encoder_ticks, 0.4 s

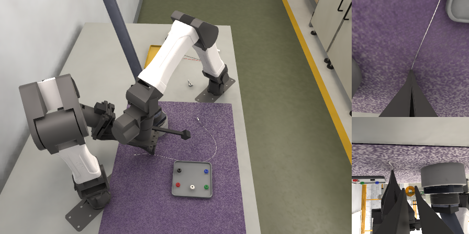R joints 153 -9 136 73 141 105, -25 -137 61, 54 60 -59, -79 60 -12, 13. L joints 89 29 92 55 81 -61, 77 -88 13, -15 -9 -98, 50 -87 0, 0. Camera 456 -416 768, -42 50 -76, 77 64 0
3785,1940,3593,2877,3652,3248,13,3062,2375,3091,2670,2971,1357,0

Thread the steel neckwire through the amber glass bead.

3761,1897,3629,2865,3679,3257,11,2997,2348,3099,2701,2844,1296,0
